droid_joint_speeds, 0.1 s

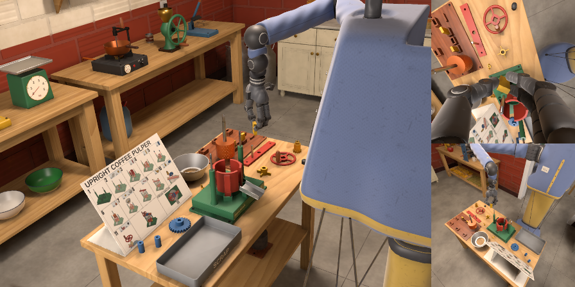R joints 96 66 -103 133 -84 -9 6, 548 -374 270, 8 -5 -100, -88 48 -9, 14, tips 0 -19 176, 15 14 177, -15 21 179. Torso joints 802. Base. Camera -177 1094 1057, 47 -75 -47, -86 -50 -6

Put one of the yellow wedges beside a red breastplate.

[0.28, -0.49, -0.64, 0.10, 0.49, -0.13, 0.08, 1.00, 0.000, 0.000, 0.000, 0.000, 0.000, 0.000, 0.000, 0.000, 0.000, 0.068, 0.000, 0.000, 0.00]
